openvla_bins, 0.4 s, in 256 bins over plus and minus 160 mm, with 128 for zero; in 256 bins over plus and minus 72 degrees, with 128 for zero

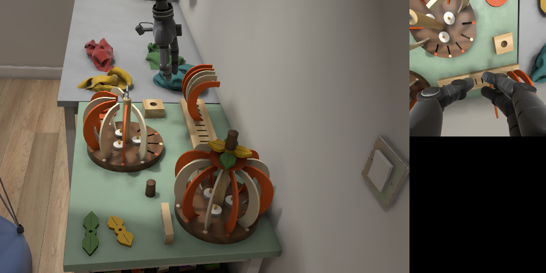R -112 -205 1316, 4 78 62, 8 -62 78, 13, tips 0 -18 176, 15 17 178, -15 17 178. Base. Camera 830, 13 -81 -57

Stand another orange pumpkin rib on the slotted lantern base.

194 121 167 131 113 118 22 128 128 128 128 128 128 128 128 128 128 128 128
